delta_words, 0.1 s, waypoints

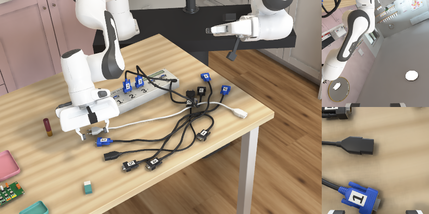R -291 1007 1130, 19 87 -45, -93 1 -37, 66. L 127 754 1341, -97 -12 -20, 23 -51 -83, 32. Camera 1852, -4 63 78, 100 6 0

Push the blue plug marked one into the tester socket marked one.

R right 4 up 3 near 5 tipaway 2 cw 12 tipleft 1 L right 0 tipaway 0
